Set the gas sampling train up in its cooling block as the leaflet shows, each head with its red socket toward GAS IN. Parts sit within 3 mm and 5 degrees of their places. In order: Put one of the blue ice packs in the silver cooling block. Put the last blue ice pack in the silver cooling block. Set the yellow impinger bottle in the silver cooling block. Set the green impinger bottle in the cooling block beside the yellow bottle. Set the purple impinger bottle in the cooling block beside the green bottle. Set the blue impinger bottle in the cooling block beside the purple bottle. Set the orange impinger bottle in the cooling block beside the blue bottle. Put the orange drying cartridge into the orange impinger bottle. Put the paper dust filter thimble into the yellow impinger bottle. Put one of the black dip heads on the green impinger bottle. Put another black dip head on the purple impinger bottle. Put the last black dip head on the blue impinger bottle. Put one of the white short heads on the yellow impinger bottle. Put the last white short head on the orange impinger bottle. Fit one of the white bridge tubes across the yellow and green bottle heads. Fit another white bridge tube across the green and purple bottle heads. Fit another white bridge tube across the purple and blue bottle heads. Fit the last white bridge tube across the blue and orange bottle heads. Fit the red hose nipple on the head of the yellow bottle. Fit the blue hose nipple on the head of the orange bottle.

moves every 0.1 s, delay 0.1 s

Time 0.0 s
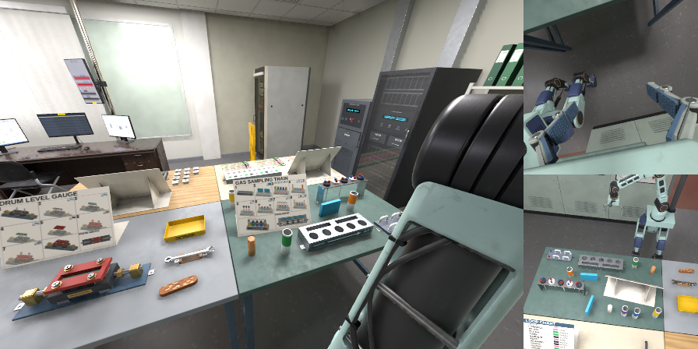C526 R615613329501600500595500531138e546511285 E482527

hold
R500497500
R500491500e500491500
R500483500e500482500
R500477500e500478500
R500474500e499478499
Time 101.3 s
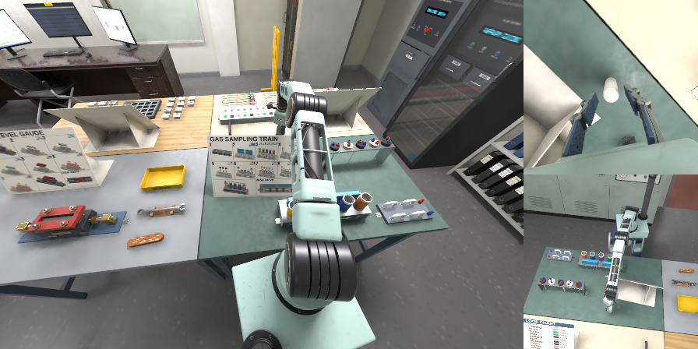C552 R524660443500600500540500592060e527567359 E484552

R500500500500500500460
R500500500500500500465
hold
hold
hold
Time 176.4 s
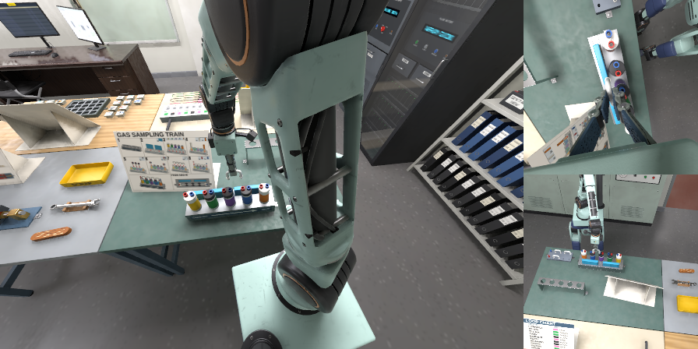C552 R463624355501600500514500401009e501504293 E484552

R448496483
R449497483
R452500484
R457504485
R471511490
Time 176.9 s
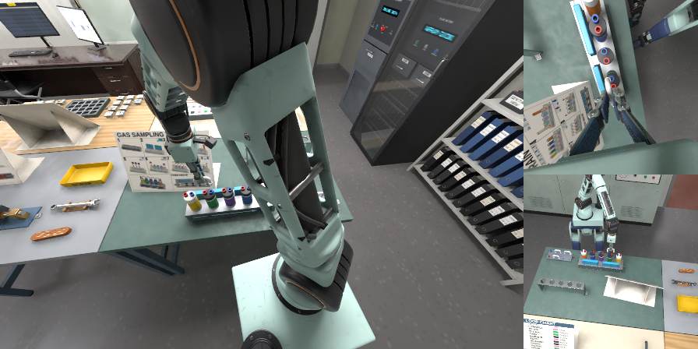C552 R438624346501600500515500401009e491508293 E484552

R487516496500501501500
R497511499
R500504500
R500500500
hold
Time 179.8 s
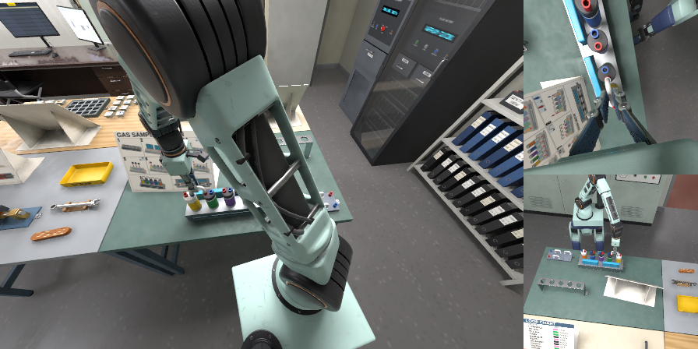C552 R436634346500600500514500401024e485511296 E484552

hold
hold
hold
R500491500
R501480500500500500512
R507471500
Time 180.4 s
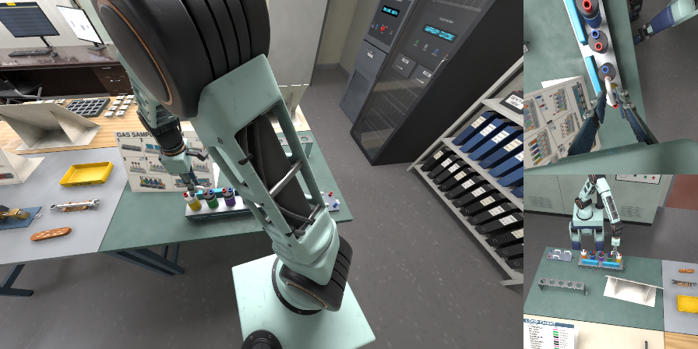C552 R437628346500600500514500401031e487510294 E484552

R516470500
R531482500
R545496500
R551503501
R553505500
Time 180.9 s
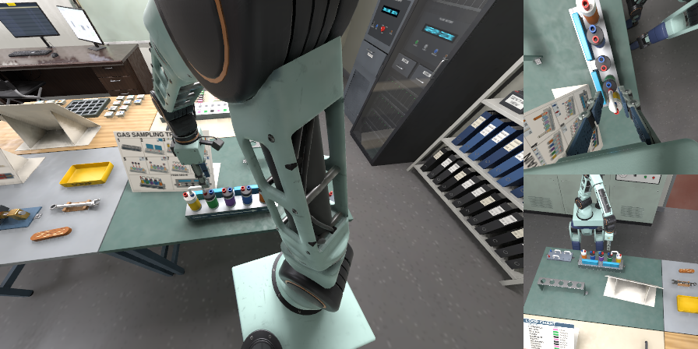C552 R458622346500600500514500401035e501503289 E484552

R551506500
R551508500
R551510500
R551511501
R551512501
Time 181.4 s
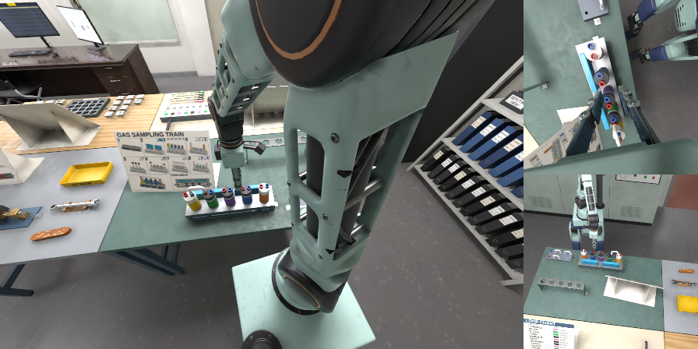C552 R484627346500600500515500401035e513500286 E484552

R550513500
R550515500
R550516500
R550517500
R549518500
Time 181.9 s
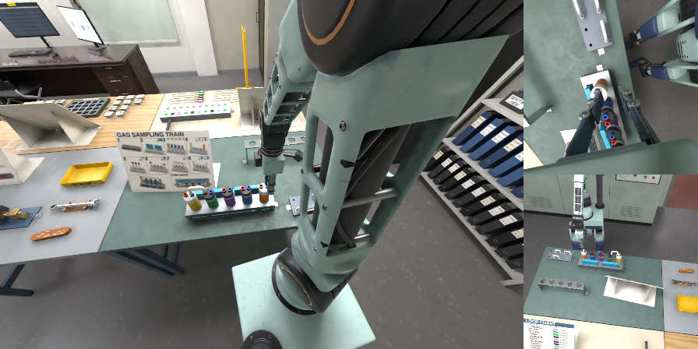C552 R514636346499600500515500401035e517500288 E484552

R547520500
R547521500
R548523501
R546526501
R538534500
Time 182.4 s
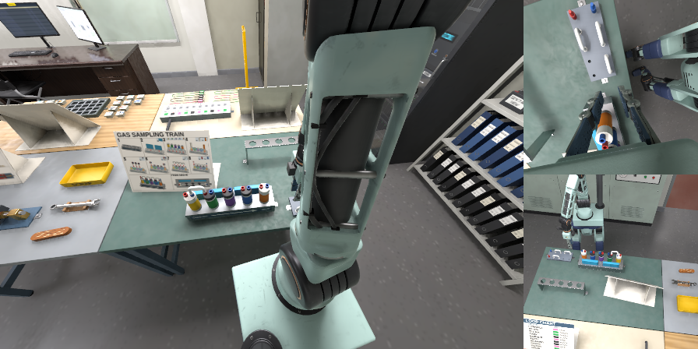C552 R539650346499600499514499401035e519504303 E484552

R527539500
R515534500
R506523500501501500500
R501511499
hold
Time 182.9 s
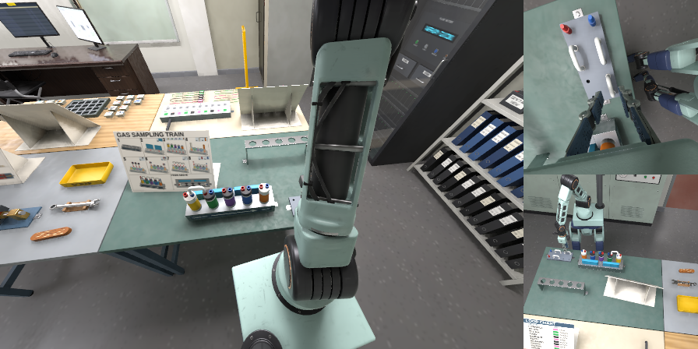C552 R545663346500600500514500401035e525512319 E484552

R499500500
hold
hold
R500506501500499500500
R500513501
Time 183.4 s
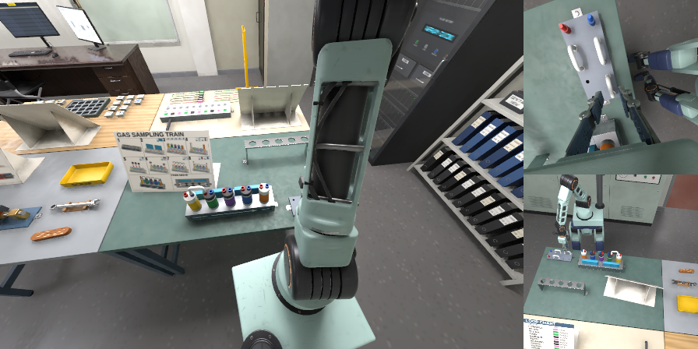C552 R545664347500600500514500401035e526513320 E484552

R500517501
R500518500
R500515500
R500511500500500500500
R500506500
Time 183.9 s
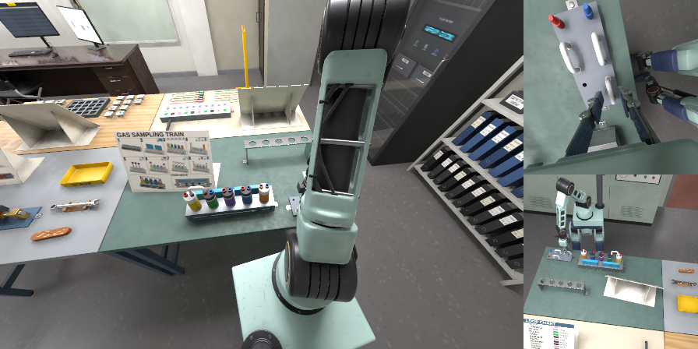C552 R545672347500600500515500401035e530518327 E484552

hold
hold
R500500500500500500464
hold
hold
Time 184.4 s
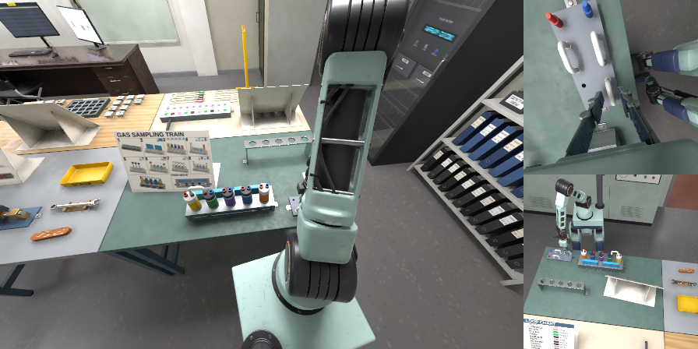C552 R545673347500600500515500401019e531519328 E484552

hold
hold
hold
hold
hold
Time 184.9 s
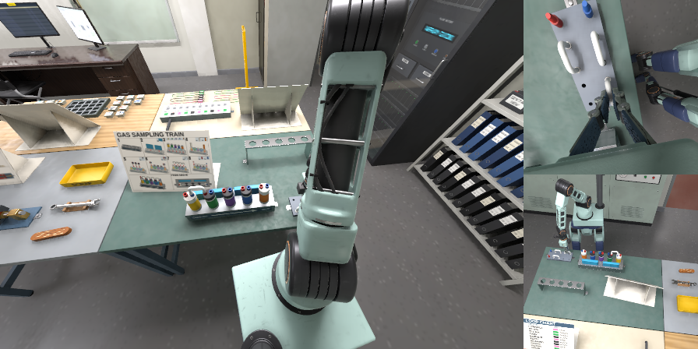C552 R545673347500600500515500401009e531519328 E484552

R500491500
R500481500
R497469500
R493460500
R485456500
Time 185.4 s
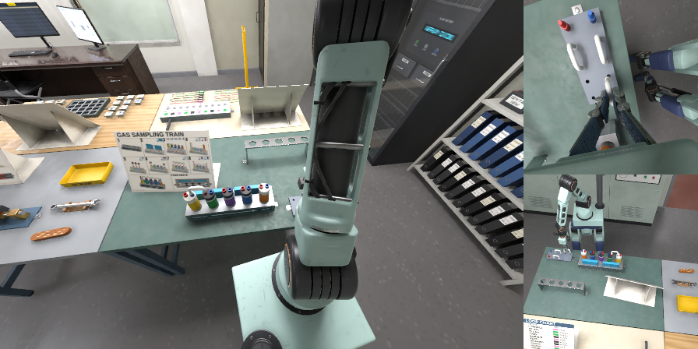C552 R544660347500600500515500401009e523511316 E484552

R477456501
R468461501
R462466501
R457469501
R455471501
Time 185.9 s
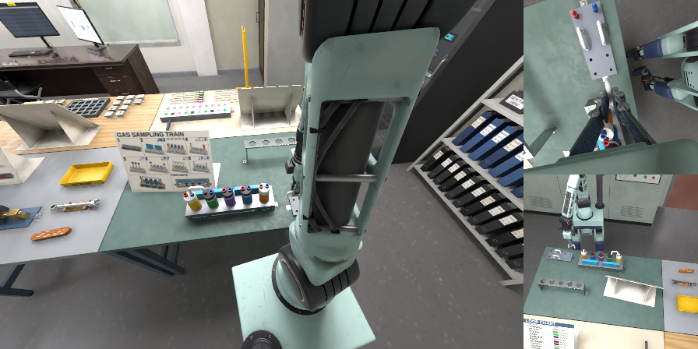C552 R526639347500600500515500401009e517501292 E484552

R454473501
R453475501
R452478501
R452480501
R451483501
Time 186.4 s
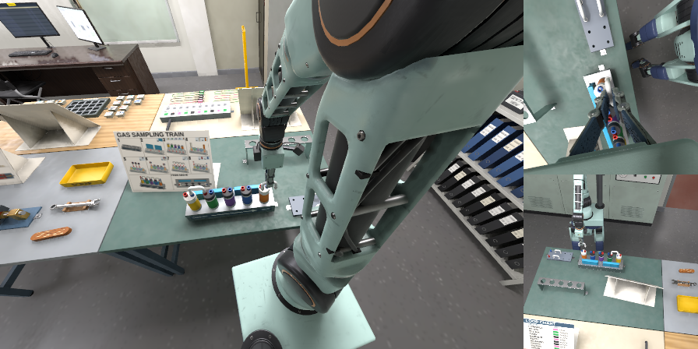C552 R500626348501600500514500401009e518500283 E484552

R450486501
R449488501
R449490501
R448494501
R449498501
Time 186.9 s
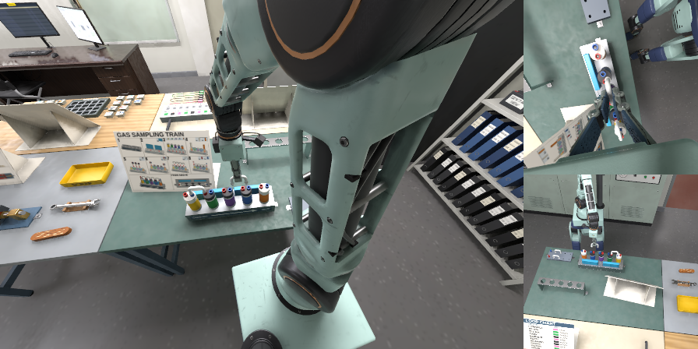C552 R469620348501600500514499401009e509501286 E484552

R453506501
R461514501500501501500
R476519501
R491519500
R500512500
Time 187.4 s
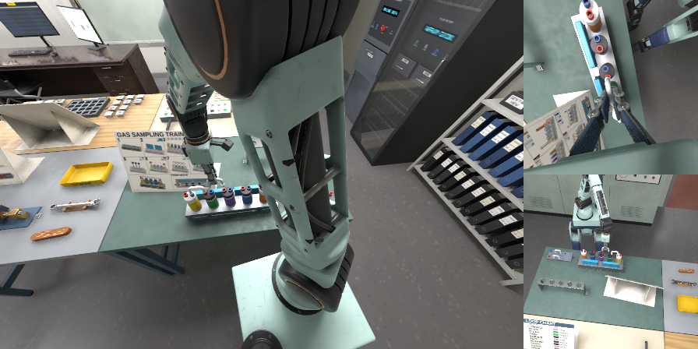C552 R455628348500600499514499401009e497505292 E484552

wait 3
R500500500
hold
hold
R500501500
R500503500
R499505500
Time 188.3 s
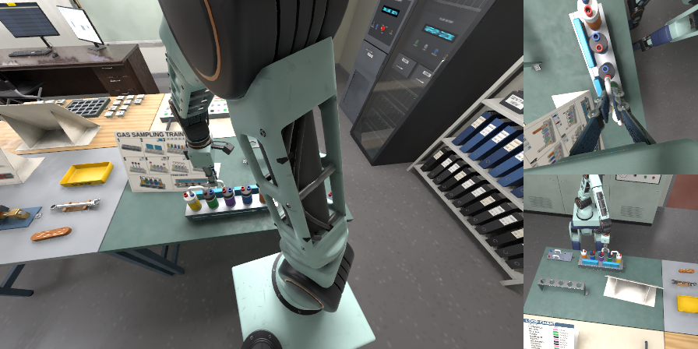C552 R455628348500600500514500401009e497505292 E484552

R499506500
R500506499501500500500
R500506499
R500505500
R500505500
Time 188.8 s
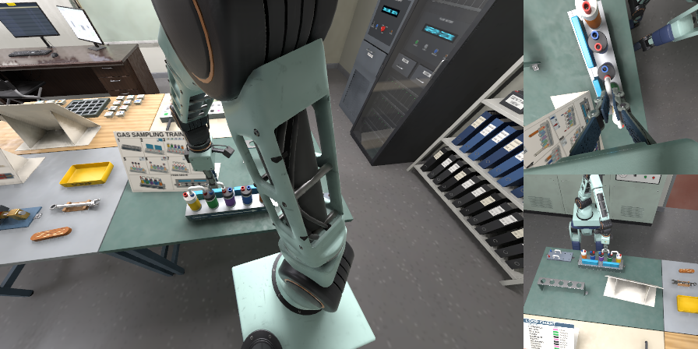C552 R455632348500600501514501401009e495506293 E484552

R500506500
R500506500
R500506500
R500505500
R500500500
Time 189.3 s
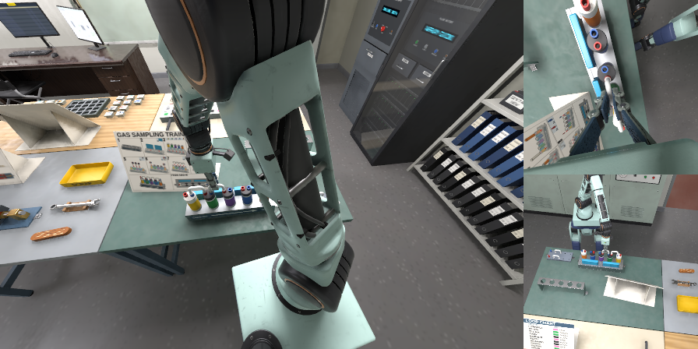C552 R455634348500600501514501401009e494507294 E484552

hold
hold
hold
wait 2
R500500500500500500515
hold
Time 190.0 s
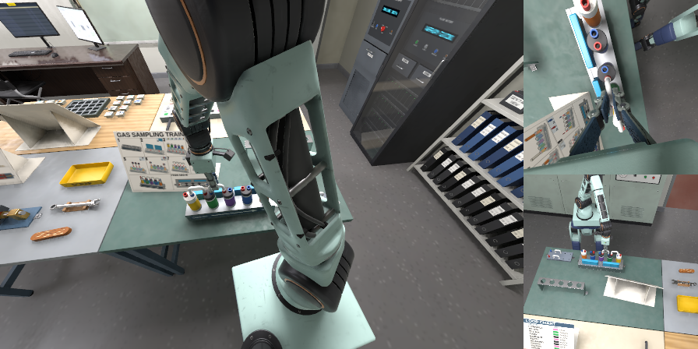C552 R455634348500600500514500401009e494507294 E484552

hold
hold
hold
hold
R500490500
R501480500500500500512
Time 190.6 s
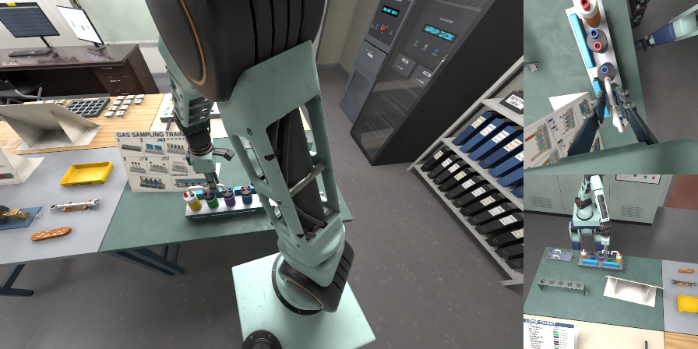C552 R455632348500600500514500401024e495506293 E484552

R507473500
R516472500
R532483501
R545498501
R551506501
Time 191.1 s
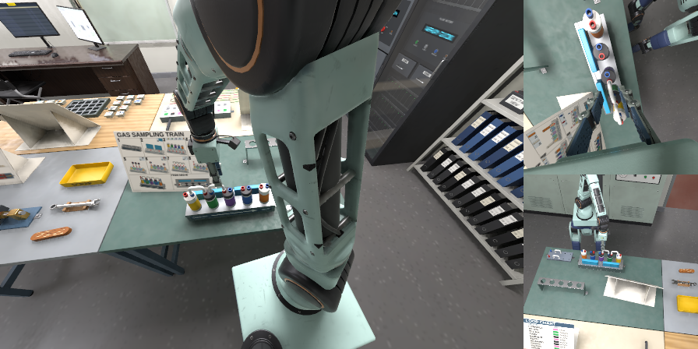C552 R468622348499600501514501401036e507502288 E484552

R553508501
R552508501
R552509500499499499500
R551511501
R552512501500500499500
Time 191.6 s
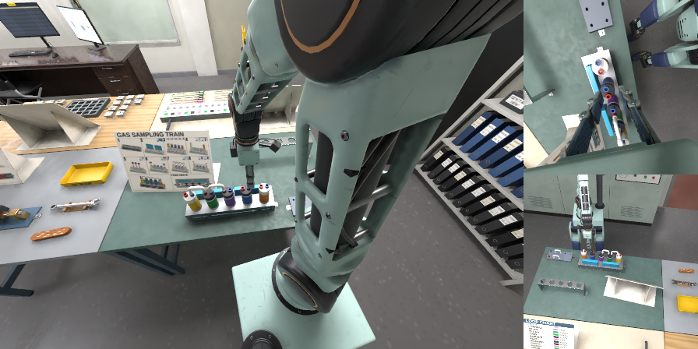C552 R497628349499600500514500401036e516500286 E484552

R552512501
R552513500
R551515501
R551516501
R551516501
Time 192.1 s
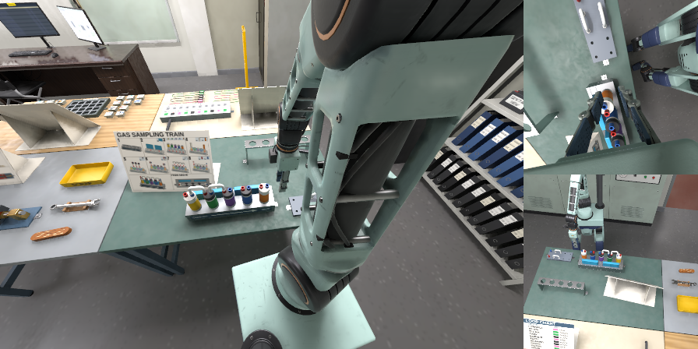C552 R525635349499600500514500401036e518501290 E484552

R550517501
R549518501
R549519501
R550520501
R548523501
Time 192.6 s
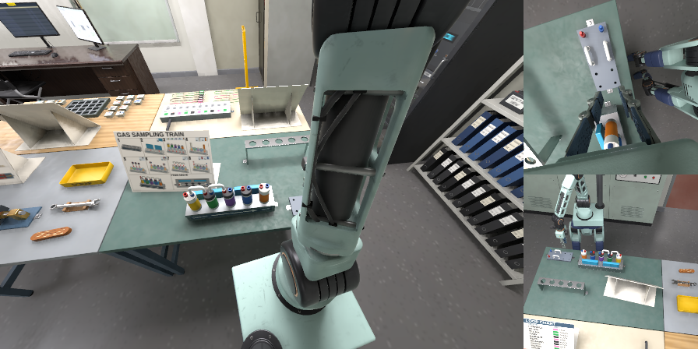C552 R553645350499600500514500401036e523506307 E484552

R541529501
R532535500
R519532500
R508524500
R501512500
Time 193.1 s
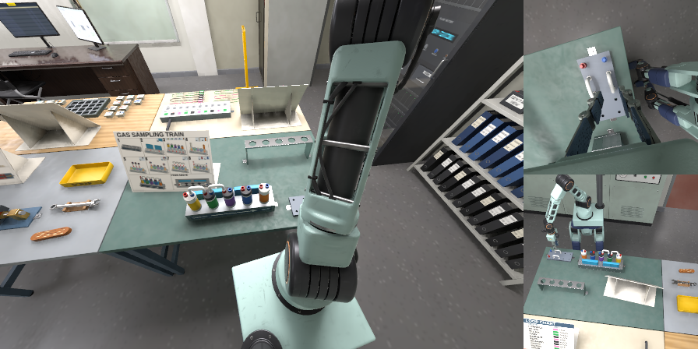C552 R567661350499600499514499401036e534516323 E484552

hold
hold
hold
hold
R501506499
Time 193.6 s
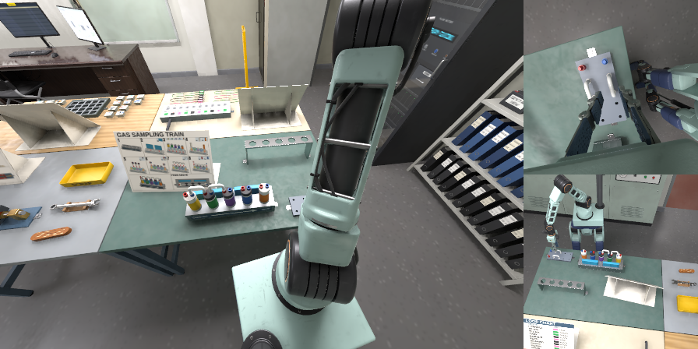C552 R567662350500600500514500401036e534516323 E484552

R501513499
R501518499
R501519499
R500516499
R500511500
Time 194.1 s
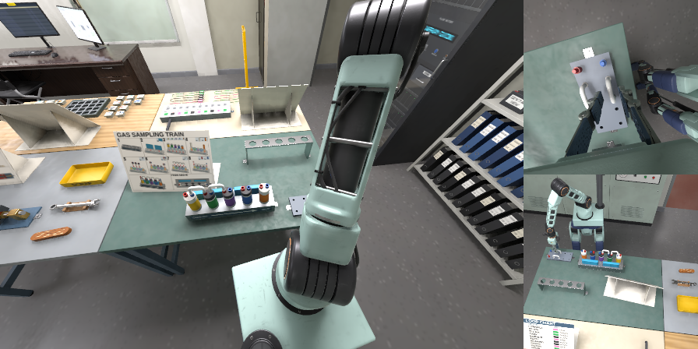C552 R568671350500600500514500401036e540521329 E484552

R499506500
hold
hold
R500500500500500500464
hold
hold
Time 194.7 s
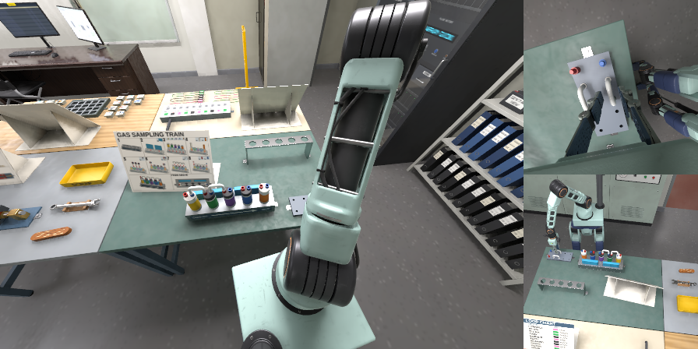C552 R568673350500600500514500401030e541522330 E484552

hold
hold
hold
hold
hold
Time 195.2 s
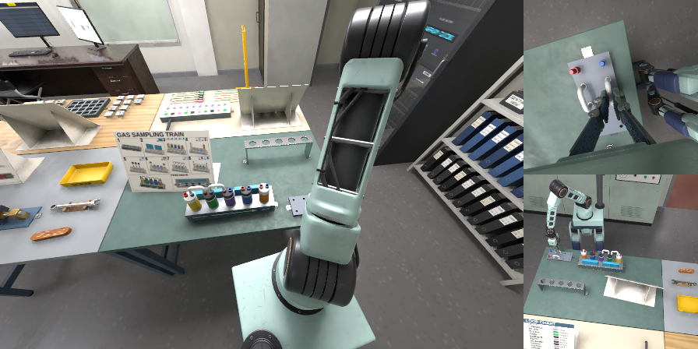C552 R568673350500600500514500401009e541522330 E484552

hold
hold
R500491500
R500482500
R497470500
R493460500
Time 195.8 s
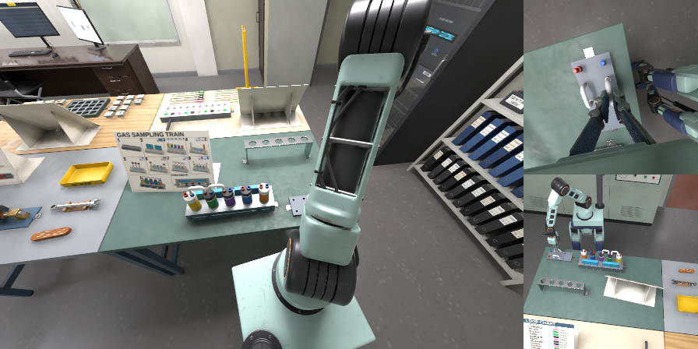C552 R567663350500600500514500401009e536517324 E484552

R483456501
R472459501
R463465501
R458471501
R454474501
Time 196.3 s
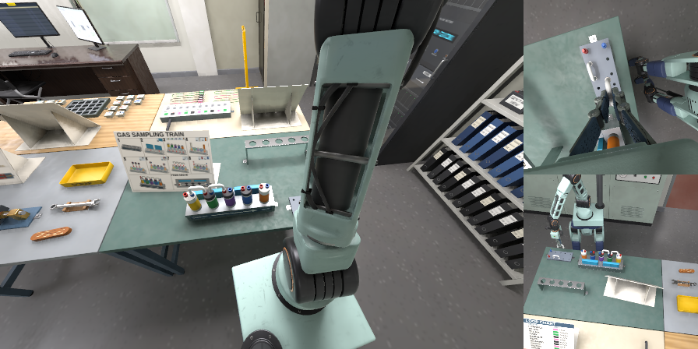C552 R551644350501600500514500401009e521505305 E484552

R453475501
R452477500
R452478501
R452481501
R451482501
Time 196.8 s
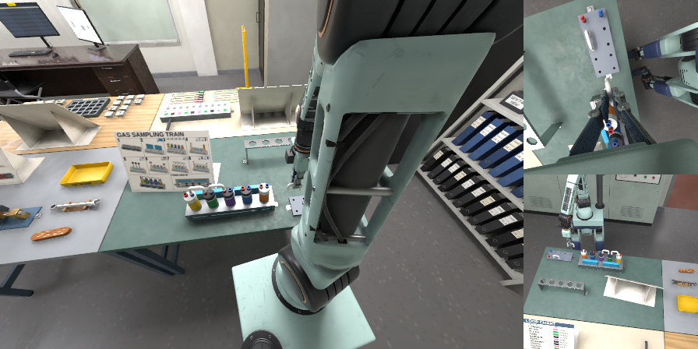C552 R525632350501600500514500401009e519500288 E484552

R449484501
R450486501
R450488501
R448490501
R448492501
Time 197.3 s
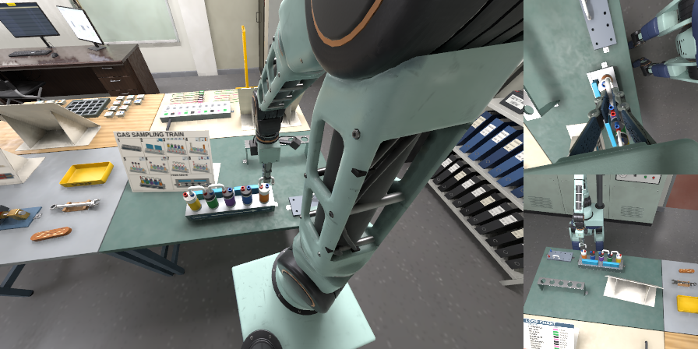C552 R494624351501600500514500401009e516500285 E484552

R449495501
R452499501
R459504501
R474511500
R489516500
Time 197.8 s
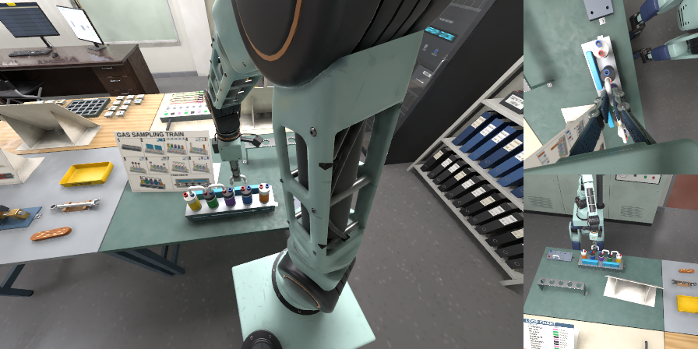C552 R474625351501600500514500401009e507502289 E484552

R498511500
R500504500
hold
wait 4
R501501500
R501504500
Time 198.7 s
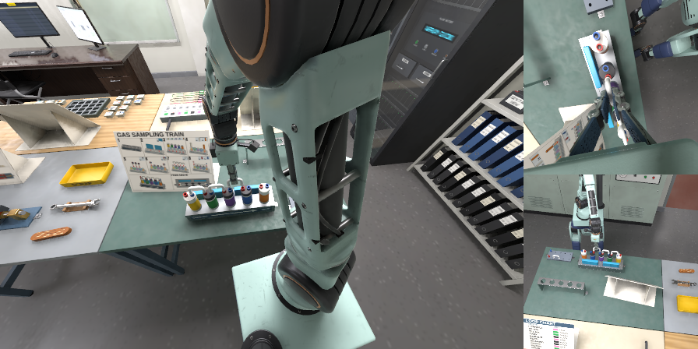C552 R473628351500600500514500401009e505503291 E484552

R501506500
R501506500
R501505499
R500505499
R500506500
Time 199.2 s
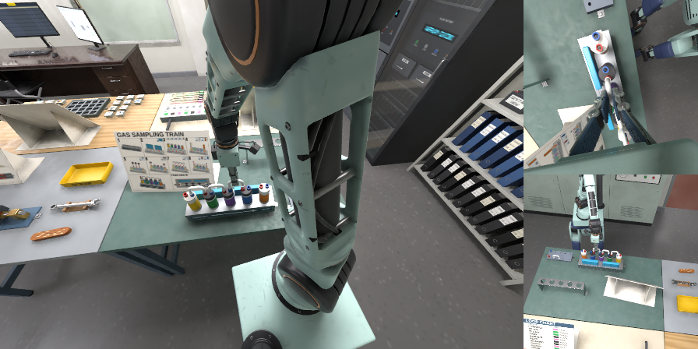C552 R474631351500600500514500401009e504503292 E484552

R500506500
R500506500
R500505500
R500505500
R500500500
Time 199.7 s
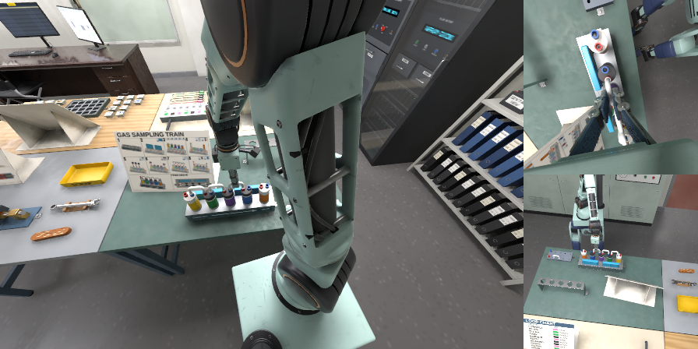C552 R474634351500600500514500401009e502504293 E484552

hold
hold
hold
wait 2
R500500500500500500514
hold
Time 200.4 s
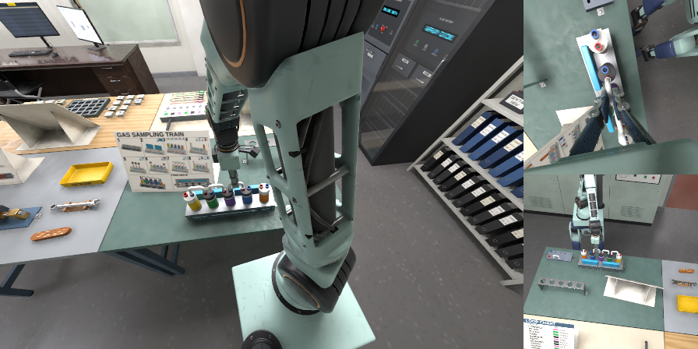C552 R474634351500600500514500401009e502504293 E484552

hold
hold
hold
hold
R500490500
R501479500500500500512
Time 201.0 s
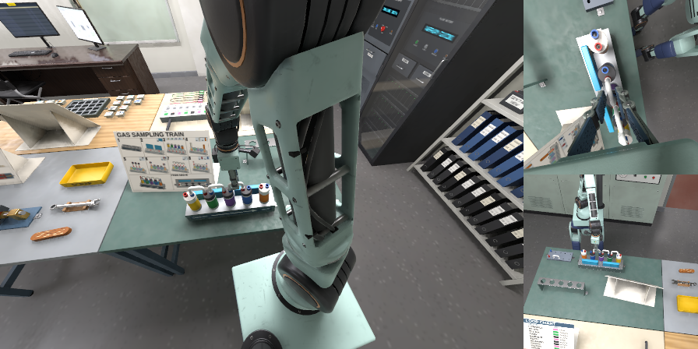C552 R474632351500600500514500401023e503504292 E484552

R507474501
R516477502
R530492505
R543508507
R550517507
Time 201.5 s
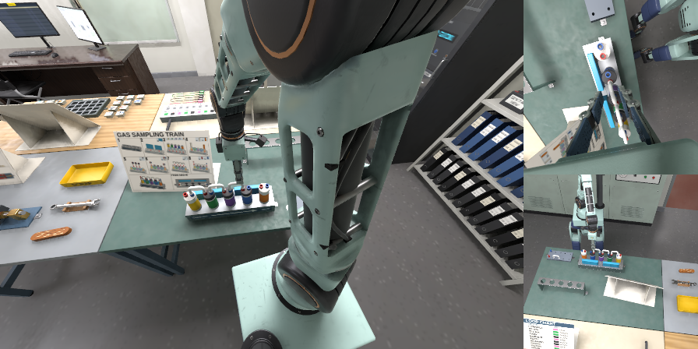C552 R483624352500600500514500401035e511501289 E484552

R550519507
R551519507
R551519508
R550519507
R550519507
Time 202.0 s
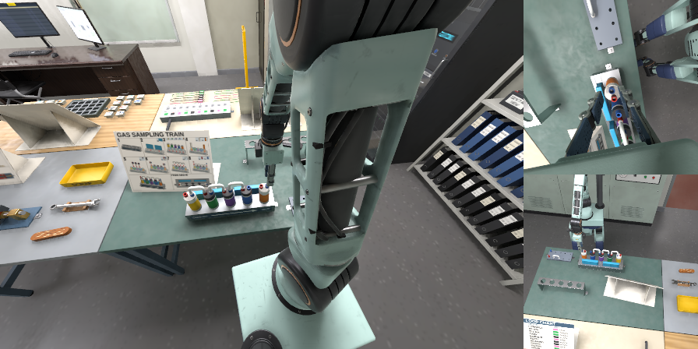C552 R511635356499600500514500401035e513503296 E484552

R551518507
R551518507
R550519508
R550519508
R551519508
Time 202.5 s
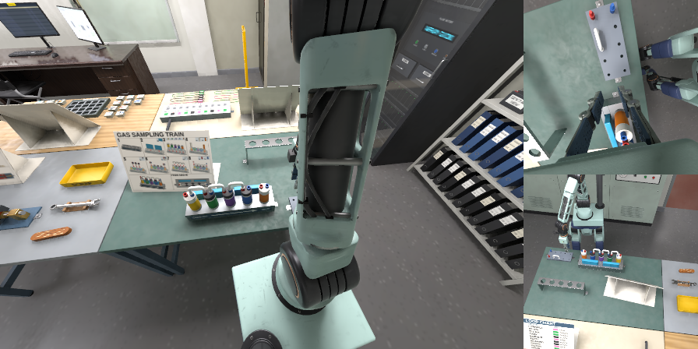C552 R542646361499600499514500401035e519508311 E484552

R550519507
R546523506
R541527506
R527526504
R512522501
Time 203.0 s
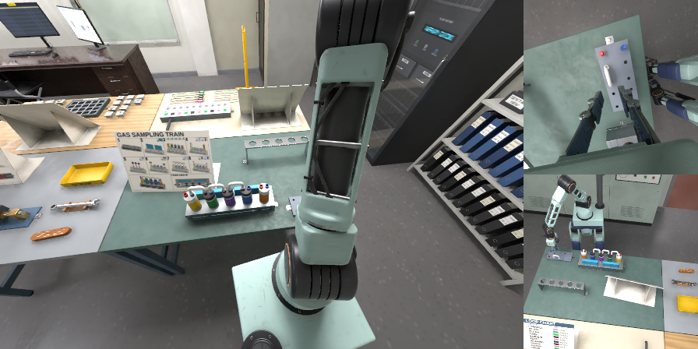C552 R565660364499600499514499401035e531518327 E484552

R502512500
hold
hold
hold
hold
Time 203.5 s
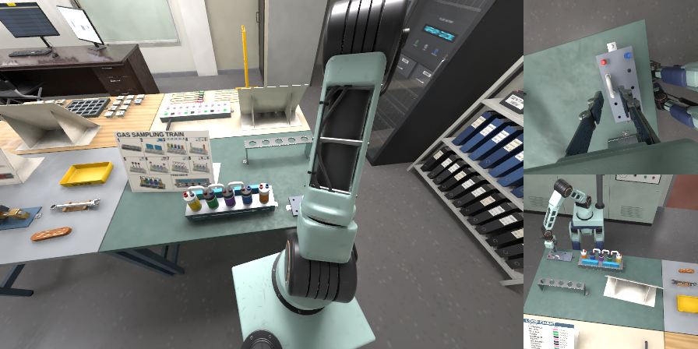C552 R566663364500600500514500401035e533520329 E484552

R500507500
R500513500
R501517500
R501518500
R500517500
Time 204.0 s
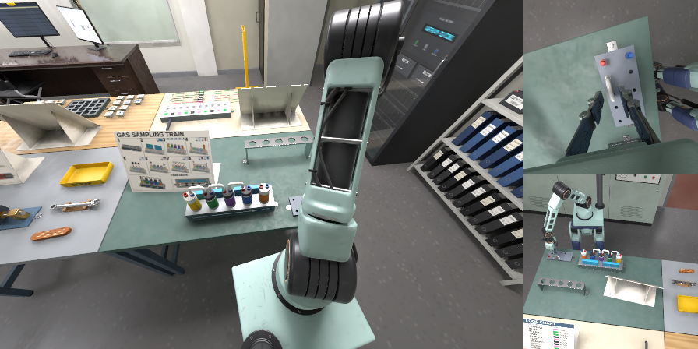C552 R566671364500600500514500401035e535524333 E484552

R500512500
R500506500
hold
hold
R500500500500500500464
hold
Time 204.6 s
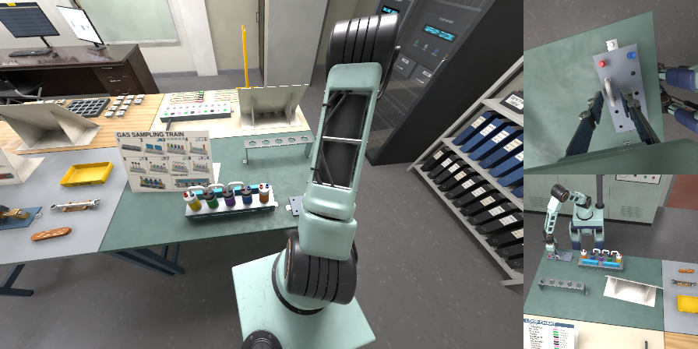C552 R566673364500600500514500401035e537526335 E484552

hold
hold
hold
hold
hold
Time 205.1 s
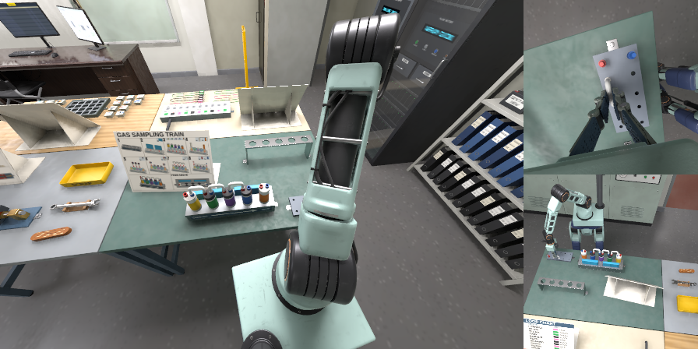C552 R566673364500600500514500401009e537526335 E484552

hold
R500491500
R499480500
R496467499
R492457498
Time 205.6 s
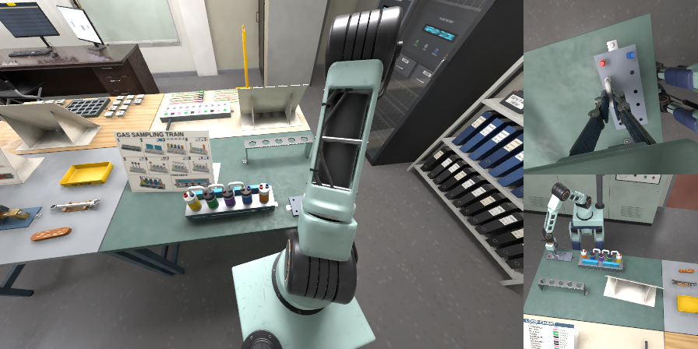C552 R565665364500600500514500401009e533520330 E484552

R483453498
R473455497
R464461495
R458465494
R456469494
